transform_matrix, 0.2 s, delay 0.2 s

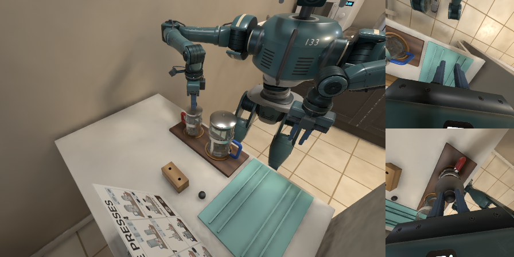R 356 -265 986, 0 0 -100, -86 -52 0, 25. L 348 141 1000, -1 0 -100, 4 100 0, 22. Base. Camera 873 79 1424, -60 -41 -68, -56 83 0
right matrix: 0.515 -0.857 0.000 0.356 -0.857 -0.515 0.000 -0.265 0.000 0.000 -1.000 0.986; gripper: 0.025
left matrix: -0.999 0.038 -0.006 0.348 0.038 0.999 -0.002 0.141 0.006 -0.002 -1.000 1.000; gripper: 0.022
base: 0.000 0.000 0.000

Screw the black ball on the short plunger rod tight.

right matrix: 0.184 -0.983 0.000 0.356 -0.983 -0.184 0.000 -0.265 0.000 0.000 -1.000 0.978; gripper: 0.013
left matrix: -0.999 0.038 -0.006 0.349 0.038 0.999 -0.001 0.141 0.006 -0.002 -1.000 1.000
